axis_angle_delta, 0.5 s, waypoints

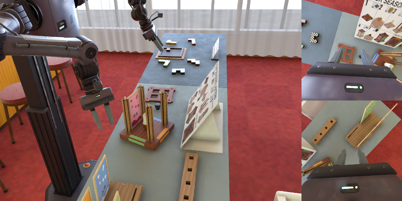R 425 -328 1096, 34 -28 -90, -64 -77 0, 36. L 473 322 1134, 49 12 -87, 24 -97 0, 58. Base. Camera 828 -1044 1694, -25 80 -54, 96 27 -6

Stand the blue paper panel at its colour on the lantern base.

right position: -0.2 -7.0 -4.5; rotation: 0.00 -0.01 -1.00 34.9
left position: 0.0 0.0 0.0
base: 0.0 0.0 0.0
